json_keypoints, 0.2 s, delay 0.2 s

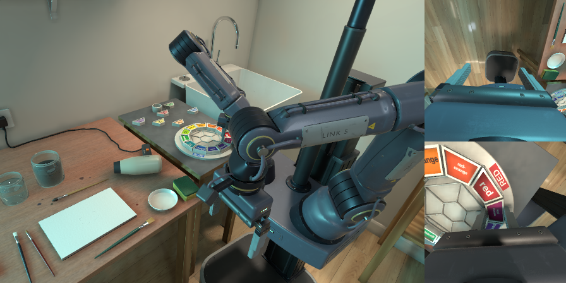R -39 -398 36, 0 0 -100, -63 77 0, 38. L 427 126 279, 0 0 -100, 0 -100 0, 110. Base. Camera 715 363 720, -55 -63 -55, -79 60 10
{"right": {"points": [-39.1, -398.8, 155.8, -20.8, -420.8, 35.7, -57.1, -376.2, 35.8]}, "left": {"points": [427.4, 126.2, 398.5, 427.2, 61.3, 278.5, 427.3, 191.3, 278.6]}, "base": [0.0, 0.0, 0.000]}

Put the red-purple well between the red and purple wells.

{"right": {"points": [-39.0, -399.4, 154.2, -16.1, -427.0, 34.1, -61.9, -370.8, 34.3]}, "left": {"points": [427.4, 126.5, 398.5, 427.3, 61.4, 278.5, 427.4, 191.4, 278.4]}}
